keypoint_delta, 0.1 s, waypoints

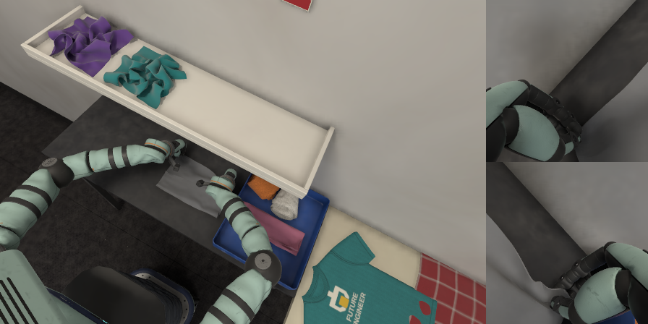R 53 954 394, 1 100 3, 46 -3 89, 0, tips 13 35 103, 18 46 105, 4 46 104. L -144 953 505, 1 100 2, -46 3 -89, 0, tips 13 -38 101, 18 -45 104, 3 -45 103. Base. Camera 1776, 10 89 45, 99 -12 0

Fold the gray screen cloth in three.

R493482484507500514507497514t501508497i499492497m500499499 L490482482507499515507497515t500506503i500499502m500500502 B500501500
